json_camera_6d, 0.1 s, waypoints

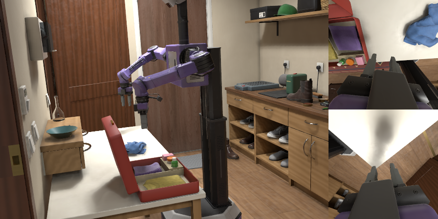R -269 -38 2491, 7 98 20, -96 1 28, 38. L -101 81 1791, 7 98 19, 1 -20 98, 40. Base. Camera 619, -7 -98 -20
{"right": {"position": [-0.269, -0.038, 2.491], "rotation": [-0.272, 0.212, -0.939, -0.960, 0.010, 0.280], "gripper": 0.038}, "left": {"position": [-0.101, 0.081, 1.791], "rotation": [-0.998, 0.062, 0.027, 0.015, -0.195, 0.981], "gripper": 0.040}, "base": [0.000, 0.000, 0.000]}

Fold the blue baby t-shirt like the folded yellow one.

{"right": {"position": [-0.269, -0.037, 2.489], "rotation": [-0.260, 0.206, -0.943, -0.964, 0.005, 0.267], "gripper": 0.038}, "left": {"position": [-0.101, 0.081, 1.791], "rotation": [-0.998, 0.062, 0.022, 0.009, -0.195, 0.981], "gripper": 0.040}, "base": [0.000, 0.000, 0.000]}
